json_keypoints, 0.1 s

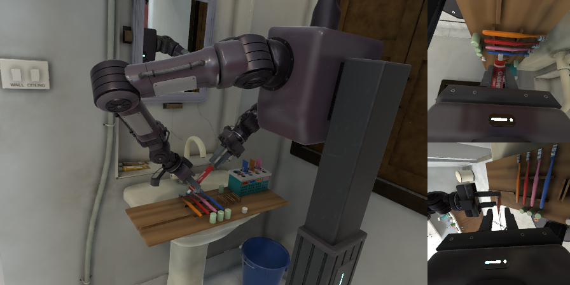R 351 66 213, 2 71 -71, -1 -71 -71, 26. L 354 147 137, -2 -71 -71, 100 -3 0, 24. Base. Camera -432 693 623, 75 -58 -31, -58 -81 11
{"right": {"points": [348.8, -18.5, 298.2, 351.6, 82.6, 229.5, 350.9, 49.9, 196.9]}, "left": {"points": [356.5, 232.0, 222.1, 375.7, 146.6, 137.1, 331.5, 147.9, 137.3]}, "base": [0.0, 0.0, 0.000]}

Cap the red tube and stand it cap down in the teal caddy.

{"right": {"points": [347.7, -14.8, 295.1, 351.4, 86.2, 226.4, 351.1, 53.5, 193.8]}, "left": {"points": [356.5, 232.1, 222.0, 374.5, 146.7, 137.0, 332.7, 148.0, 137.1]}}
